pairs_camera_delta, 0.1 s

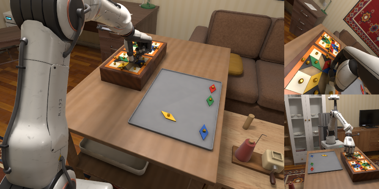R -26 -174 984, 8 77 63, 49 -58 65, 0, tips 25 52 154, 26 79 156, 9 62 101, -14 57 89, -31 56 81. Base. Camera 578, 3 -77 -63

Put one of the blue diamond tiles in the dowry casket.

position x=+1 y=+3 z=+2 rotation rx=-0.4 ry=-2.6 rz=+3.2 thumb thumb_x=+0 thumb_y=+1 thumb_z=-1 index index_x=+0 index_y=-1 index_z=-1 middle middle_x=+0 middle_y=+0 middle_z=+0 ring ring_x=+0 ring_y=+0 ring_z=+0 little little_x=+0 little_y=+0 little_z=+0 | base forward=+0 left=+0 turn_left=+0.0
